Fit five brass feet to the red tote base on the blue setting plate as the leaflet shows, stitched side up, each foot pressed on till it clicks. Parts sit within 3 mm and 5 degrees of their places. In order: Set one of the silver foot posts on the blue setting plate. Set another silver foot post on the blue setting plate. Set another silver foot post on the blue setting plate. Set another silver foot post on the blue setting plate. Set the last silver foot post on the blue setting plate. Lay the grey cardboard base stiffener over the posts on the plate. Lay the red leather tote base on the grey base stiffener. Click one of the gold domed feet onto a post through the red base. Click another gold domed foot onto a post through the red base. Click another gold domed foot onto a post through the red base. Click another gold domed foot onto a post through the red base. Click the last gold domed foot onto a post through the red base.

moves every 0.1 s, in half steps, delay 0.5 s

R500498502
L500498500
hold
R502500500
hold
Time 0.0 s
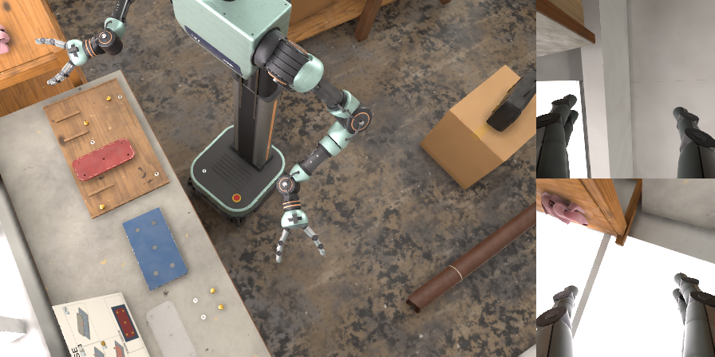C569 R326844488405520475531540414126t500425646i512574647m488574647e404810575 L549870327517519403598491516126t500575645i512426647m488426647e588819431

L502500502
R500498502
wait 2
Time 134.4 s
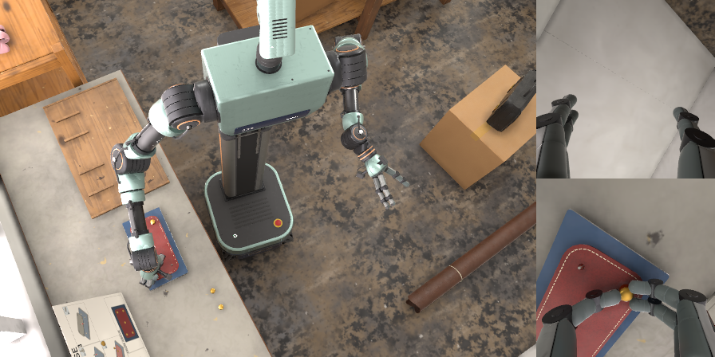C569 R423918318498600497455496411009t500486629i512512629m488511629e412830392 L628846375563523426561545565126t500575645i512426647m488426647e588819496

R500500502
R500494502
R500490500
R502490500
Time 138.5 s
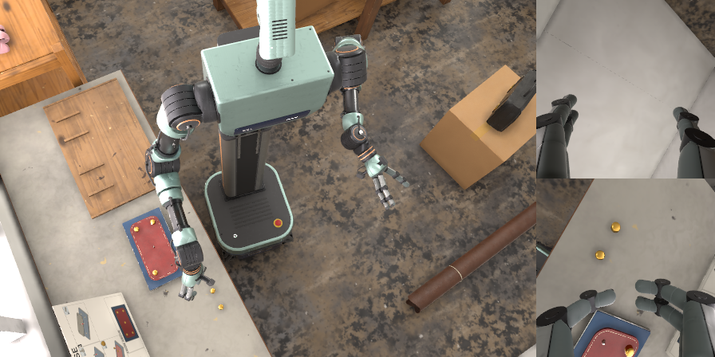C569 R466903300502595469455473415023t500479630i512519631m488519631e440843394 L628846374563523426561545565126t500575645i512426647m488426647e588820496

hold
hold
hold
hold
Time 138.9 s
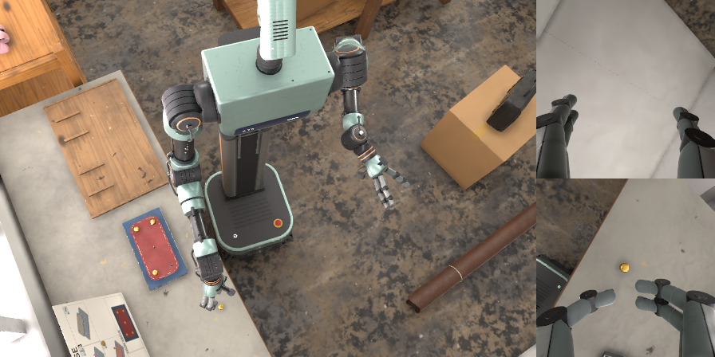C569 R481909294506595468454474415023t500479630i512519631m488519631e454845388 L628846374563523426561545565126t500575645i512426647m488426647e588820496

hold
hold
R498500500
hold
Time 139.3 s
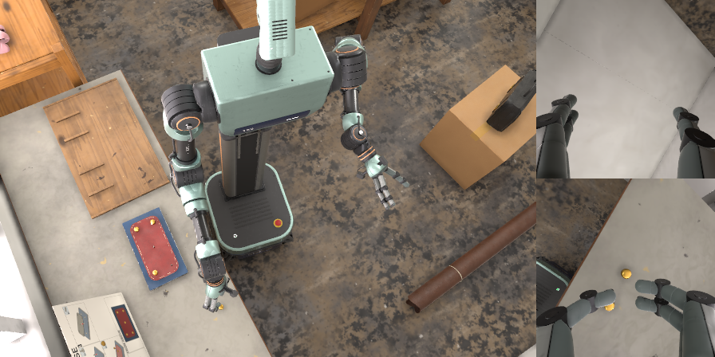C569 R481909294506594468454474415023t500479630i512519631m488519631e454845388 L628846374563523426561545565126t500575645i512426647m488426647e588820496

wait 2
R499506496508502501500
R503514490518504501500
R505522481525508503500
R507526481529510504500
R507528481531510506500
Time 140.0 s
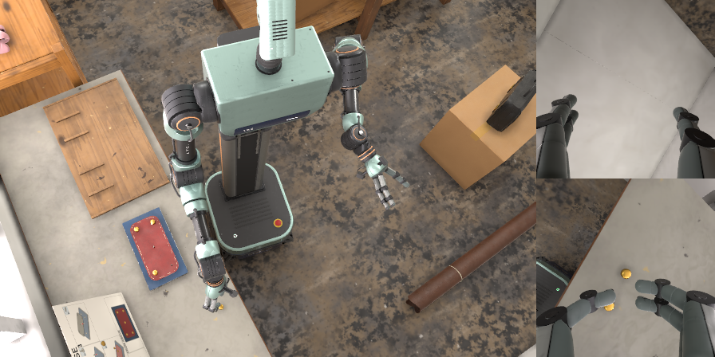C569 R481910294506595468454474415023t500479630i512519631m488519631e454845388 L628846374563523426561545565126t500575645i512426647m488426647e588820496

R506526483529508506500
R505528489521506503500
R502528498512504502500
R500524502506502501500
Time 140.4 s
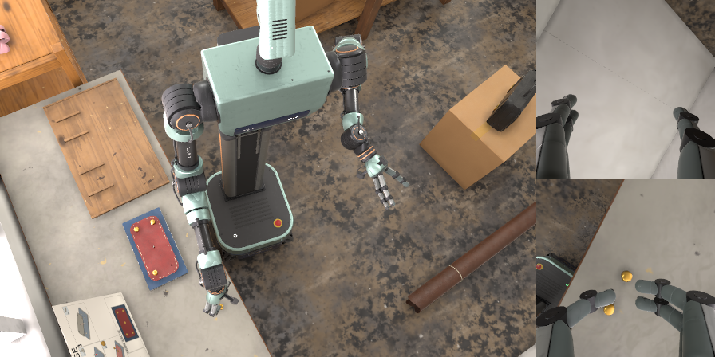C569 R482914291503598483450487414023t500479630i512519631m488519631e459842376 L628846374563523426561545565126t500575645i512426647m488426647e588819496

R498516500
hold
R498502502
hold
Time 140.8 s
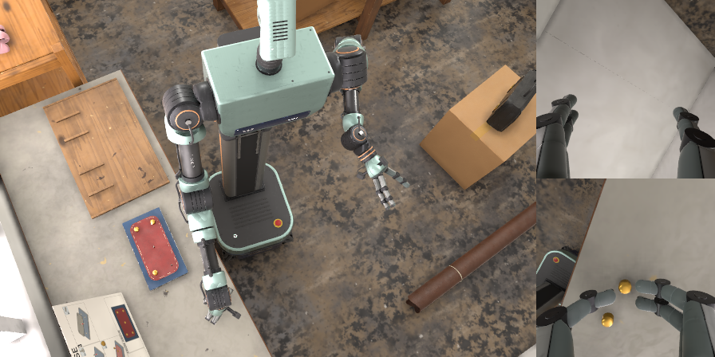C569 R483921289500600499446499416023t500479630i512519631m488519631e464835362 L628846374563523426561545565126t500575645i512426647m488426647e588819496

hold
Rt500506500i500495500m500495500
Rt500507500i500494500
R500498500m500495500
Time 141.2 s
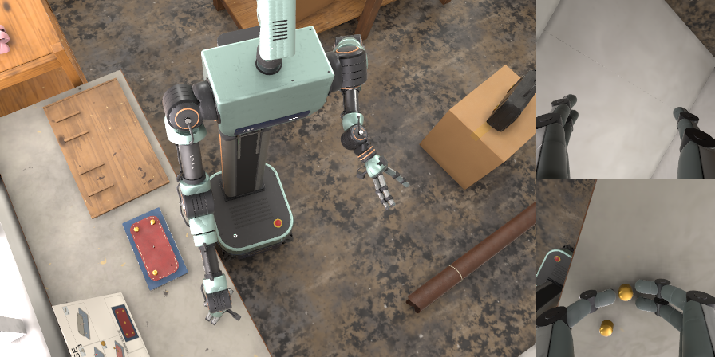C569 R483923289500600500446500416023t500479630i512519631m488519631e465834360 L628846374563523426561545565126t500575645i512426647m488426647e588819496

Rt500504499i500494499m500495499
Ri500494499m500495499
Rt500498500i500497500m500499500
Rt500501498i500498498m500498499
Rt500506496i500496497m500496498
Rt500506496
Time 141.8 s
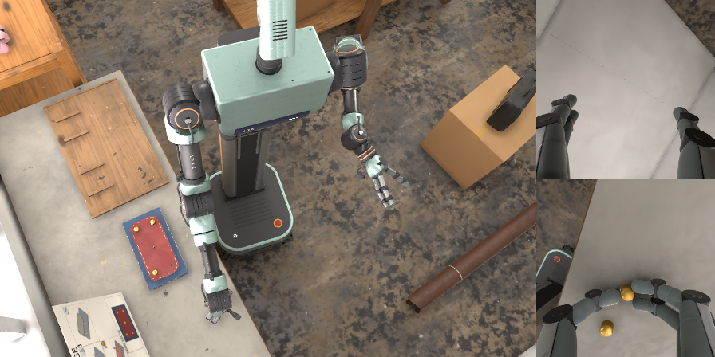C569 R483923289500600500446500416012t500486630i512514631m488515631e465834360 L628846374563523426561545565126t500575645i512426647m488426647e588819496

Rt500506498i500495498m500495498
Rt500506498
Rt500506497m500494497
Ri500494497
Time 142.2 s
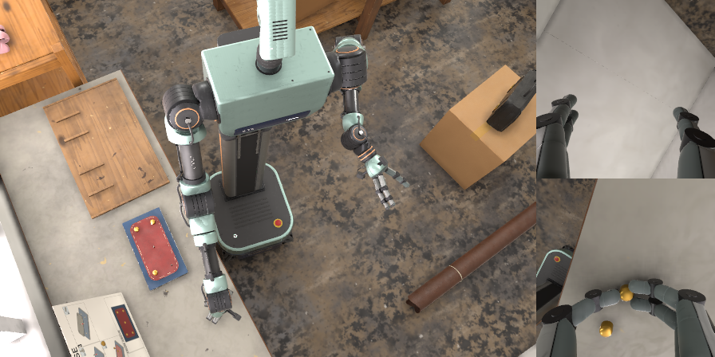C569 R483923289500600500446500416010t500485629i512512631m488513631e465834360 L628846374563523426561545565126t500575645i512426647m488426647e588819496

hold
hold
hold
R498484502t500506496m500493496
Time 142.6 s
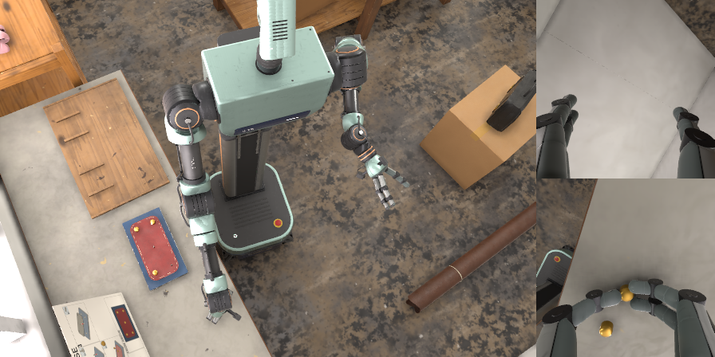C569 R483923289500600500446500416009t500486629i512512631m488513631e465834360 L628846374563523426561545565126t500575645i512426647m488426647e588819496

R498466502t500507496i500493496
R495444505492498497500
R488432512483494496500
R471432526479490497500m500492496
R453436541475488497500t500508496i500492496
R437450553474488500500
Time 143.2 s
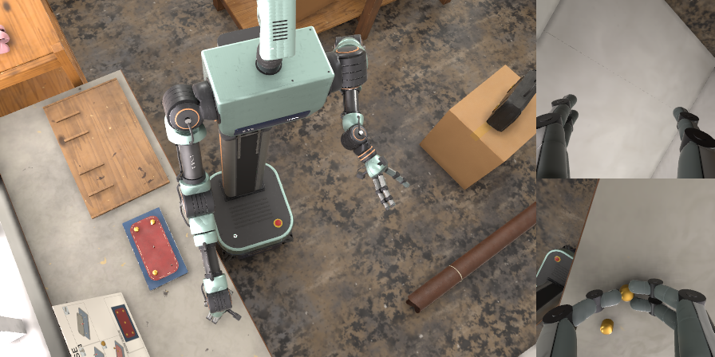C569 R483920289500600500446500416009t500486629i512512631m488513631e464835362 L628846374563523426561545565126t500575645i512426647m488426647e588819496

R422468563472486504500
R415482568478486505500
R411492571497486508500
R409498571514486510500
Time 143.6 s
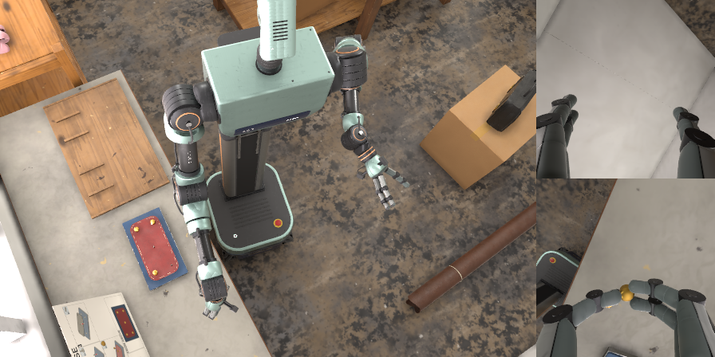C569 R478907293502599486451489414009t500486629i512512631m488512631e455842377 L628846374563523426561545565126t500575645i512426647m488426647e588819496

R410504567525486509500
R412512565531486504500
R417518560530486500500
R430524552524488499500
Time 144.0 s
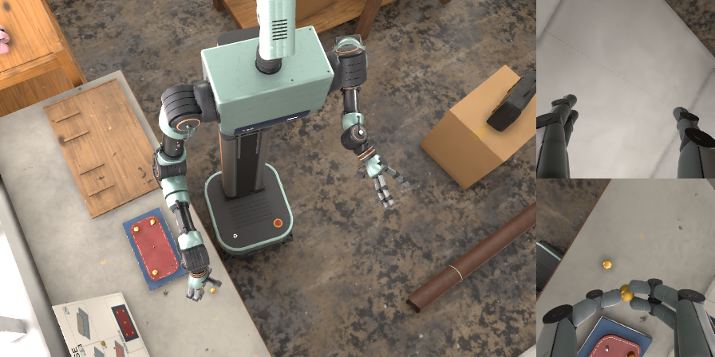C569 R459902308500597475462477411008t500486629i512512631m488512631e434842396 L628846375563523426561545565126t500575645i512426647m488426647e588820496

R449526537516492500500
R471522522510494499500
R489512512
hold
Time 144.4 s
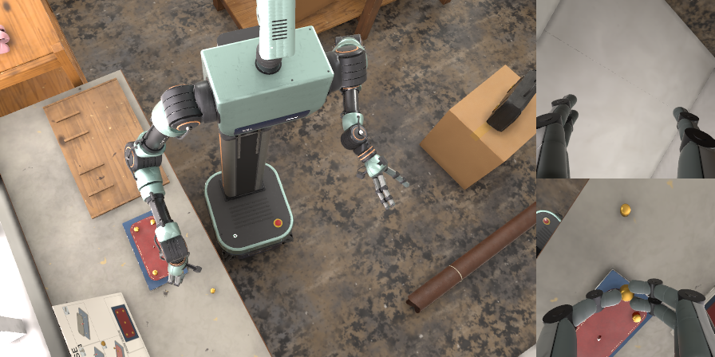C569 R442905321499600494471494404009t500486629i512512631m488512631e416833398 L628846374563523426561545565126t500575645i512426647m488426647e588819496

hold
R500498500
hold
R500500500
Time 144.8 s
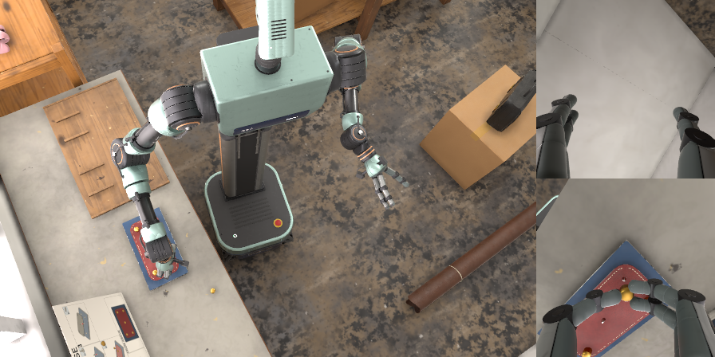C569 R436909325500600500475500403009t500486629i512512631m488512631e411830398 L627846374563523426561545565126t500575645i512426647m488426647e588819496

R504512501498500500500
R506528503
R506532503496500503500
R504528501
R502520502
R500516502
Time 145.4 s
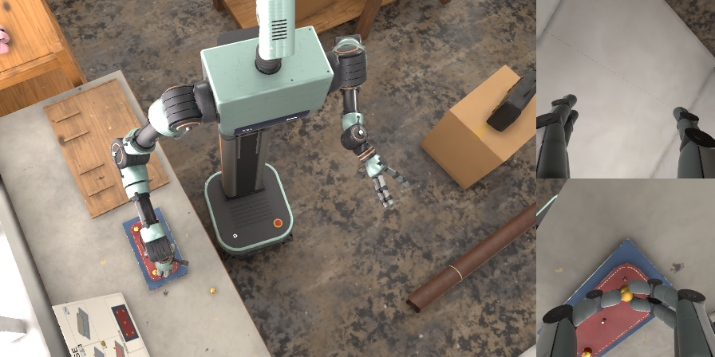C569 R436909325500600500475500403009t500486629i512512631m488512631e412831398 L627846374563523426561545565126t500575645i512426647m488426647e588820496

R498510500
hold
hold
R500506502
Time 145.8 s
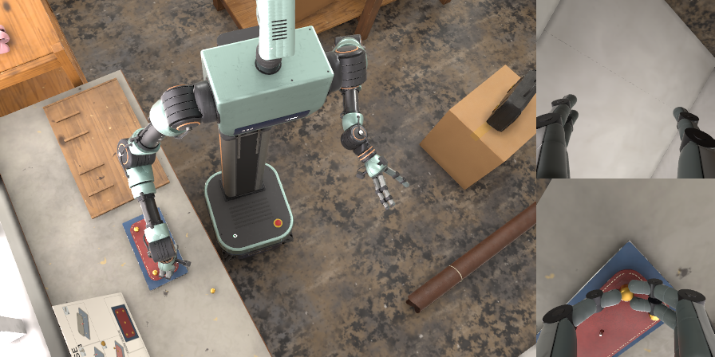C569 R438915325499600498475498403009t500486629i512512631m488512631e416834399 L628846374563523426561545565126t500575645i512426647m488426647e588820496

R500512502
R500516502t500507497i500492495m500492495
R500520502
R500522502
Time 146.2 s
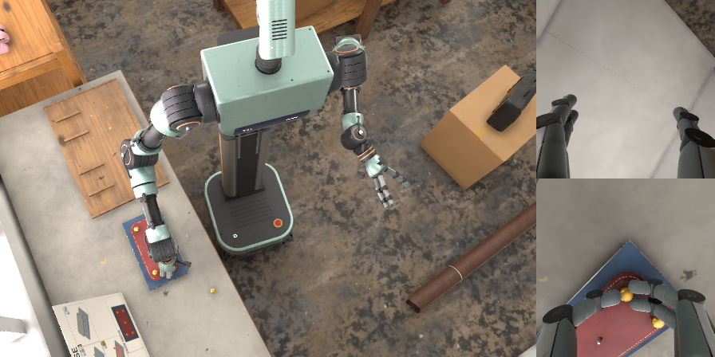C569 R437917325499600498475498403009t500486629i512512631m488512631e417834399 L628846374563523426561545565126t500575645i512426647m488426647e588819496

R498522502t500509495i500493497m500493497
R498522502
R498518502
R498510502
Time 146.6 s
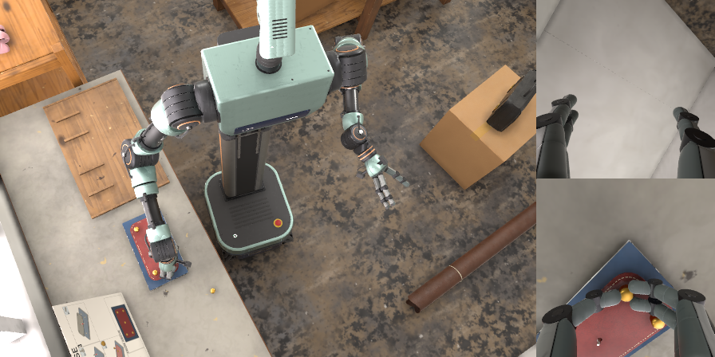C569 R438918325499600497475497403009t500486629i512511630m488512630e418835399 L628846375563523426561545565126t500575645i512426647m488426647e588819496

R499500504
R498492502
R498488502
R500488502
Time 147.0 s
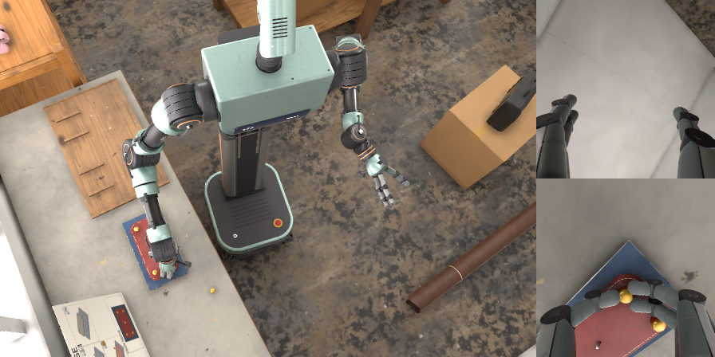C569 R438919325499600497475497403009t500485628i512511629m488512628e418835399 L628846375563523426561545565126t500575645i512426647m488426647e588820496

hold
hold
hold
hold
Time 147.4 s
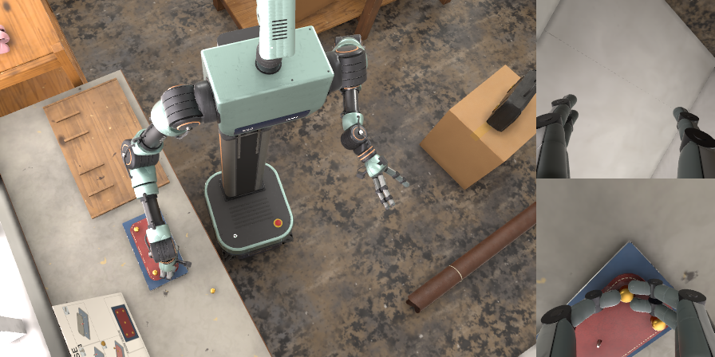C569 R437918325499600498475498403009t500486628i512511630m488512630e417834399 L628846374563523426561545565126t500575645i512426647m488426647e588820496

hold
R500498500
hold
hold
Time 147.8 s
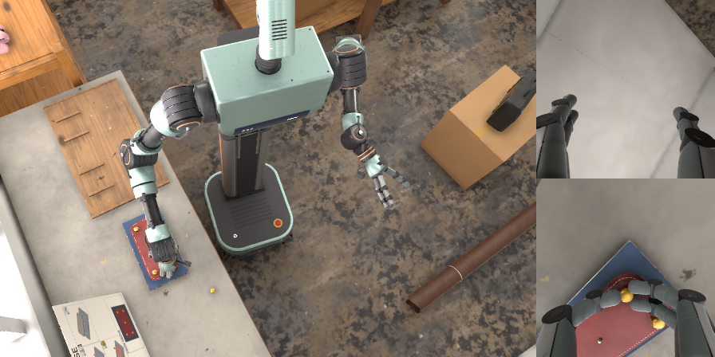C569 R437917325499600498475498403009t500486629i512511631m488513630e416834399 L628846374563523426561545565126t500575645i512426647m488426647e588819496

R502500500t500506498i500494497m500494497
R502502500t500502499i500498499m500498499
Rt500499500i500501500m500501500
R500500502t500498500i500502500m500502500
Rt500496500i500504500m500504500
R500500500t500496500i500505500m500505500
Rt500496500i500506500m500505500
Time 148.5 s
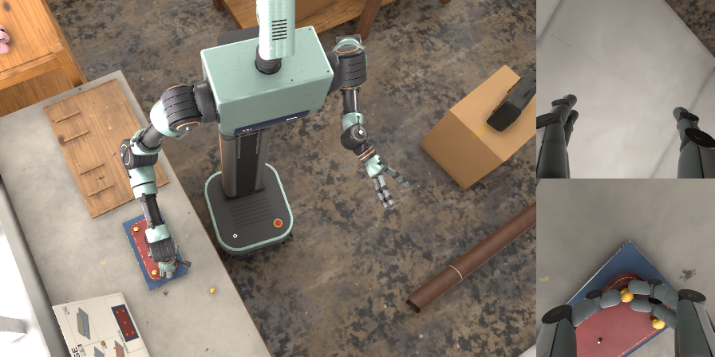C569 R438917325499600498475498403009t500486629i512512631m488513630e417834399 L627846374563523426561545565126t500575645i512426647m488426647e588819496

hold
hold
R500484502
R502466502498500500500
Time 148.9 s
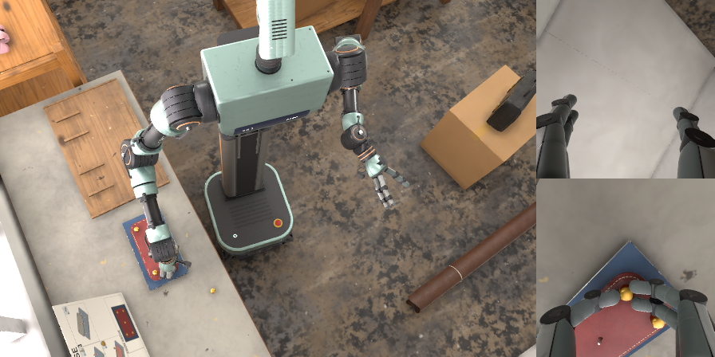C569 R438917325499600498475498403014t500483629i512514631m488515630e417834399 L628846374563523426561545565126t500575645i512426647m488426647e588820496

R512444496492502501500
R525432490486504502500
R556440478478506501500
R582460466472506500500
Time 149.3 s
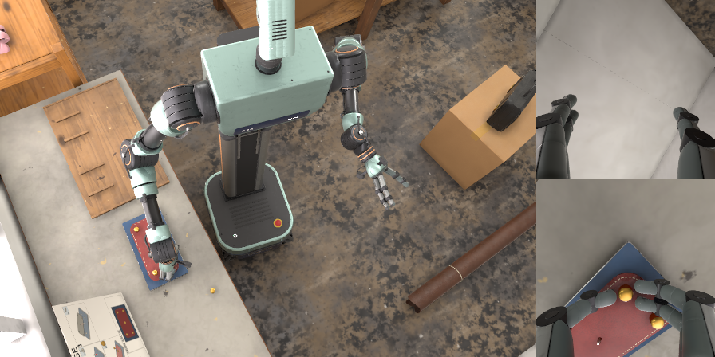C569 R438917325499600498475498403022t500480629i512519631m488519630e416834399 L628846374563523426561545565126t500575645i512426647m488426647e588820496

R601482458471508496500
R603498453475508491500
R599514454483506490500
R589526457491504491500
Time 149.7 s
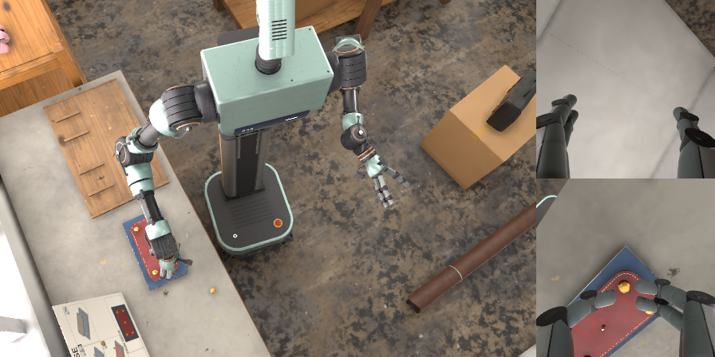C569 R443904323498599488473488405022t500480629i512519631m488519630e414832401 L627846374563523426561545565126t500575645i512426647m488426647e588820496

R563532471497504492500
R540530482
R517518494
R506506499500500498500
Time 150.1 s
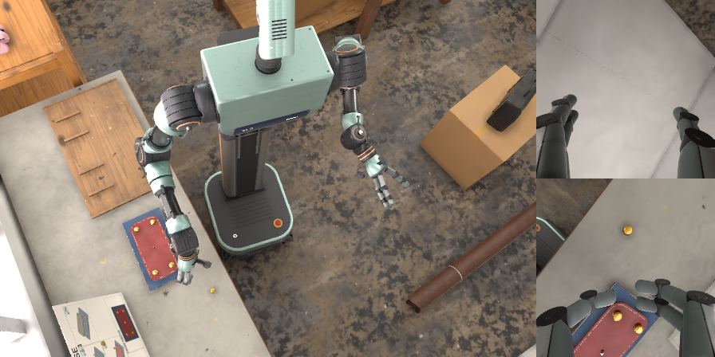C569 R461903314501596472467474409022t500480629i512519631m488519630e434842404 L628846374563523426561545565126t500575645i512426647m488426647e588820496

hold
R498498500
R498500500502500500500
R501510494510504501500
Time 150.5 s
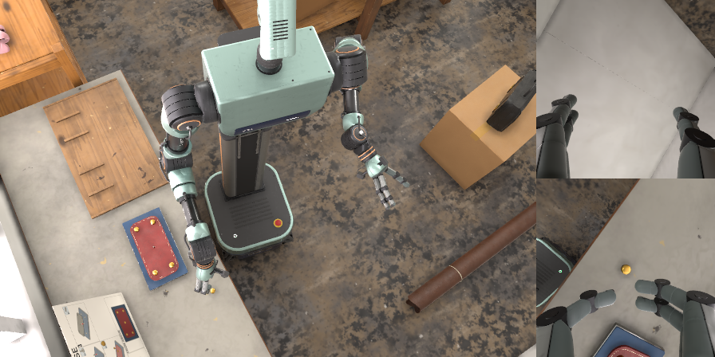C569 R473909308504595471464474410022t500480629i512519631m488519630e446845401 L628846374563523426561545565126t500575645i512426647m488426647e588820496

R504522485521508503500
R509532479529510504500
R509536477533512504500
R507538481531510504500
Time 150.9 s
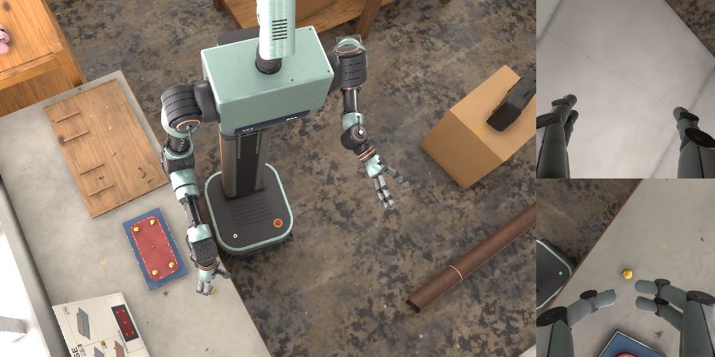C569 R474909308505595471464474410022t500480629i512519631m488519630e446845400 L628846374563523426561545565126t500575645i512426647m488426647e588820496

R504538487525508503500
R501532496514504500500
R500520502
R499508504500500500500
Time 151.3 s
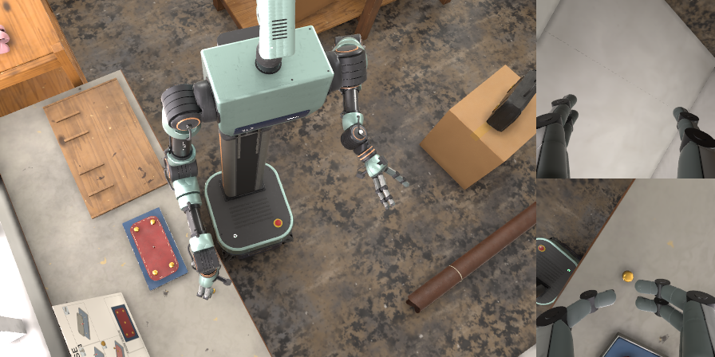C569 R475916305501599488458490410022t500480629i512519631m488519630e452844387 L628846374563523426561545565126t500575645i512426647m488426647e588819496

hold
hold
R500500500
hold
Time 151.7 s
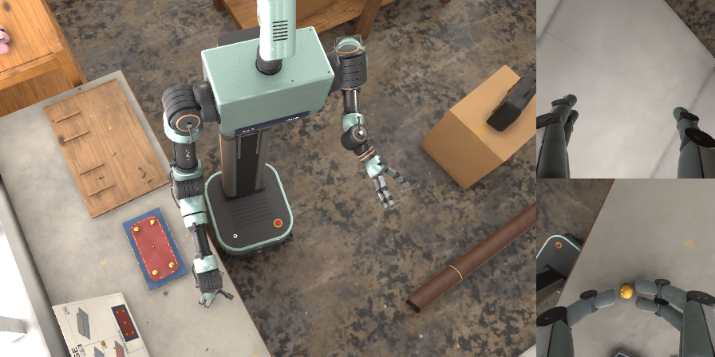C569 R476922303500600500455501411022t500480629i512519631m488519630e456842377 L628846374563523426561545565126t500575645i512426647m488426647e588819496

Rt500505501i500495500m500496500
Rt500506501m500495500
Ri500495500m500495500
R498498502t500503500i500495500m500495500
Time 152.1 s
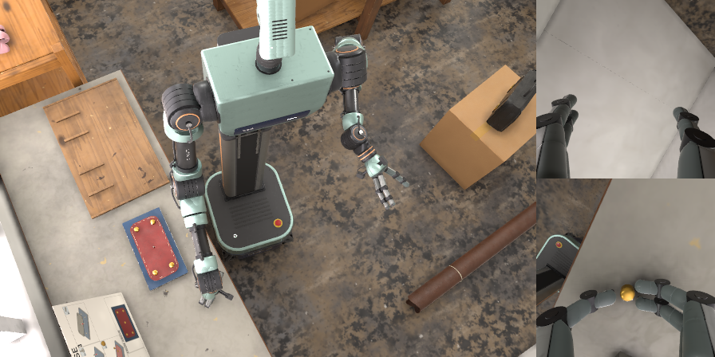C569 R476923303500600500455500411022t500480629i512519631m488519630e456842377 L628846374563523426561545565126t500575645i512426647m488426647e588819496

Rt500503500i500495500m500495500
Rt500498500i500495500m500500499
Rt500498499i500495499m500501499
Rt500501499i500499499m500499499
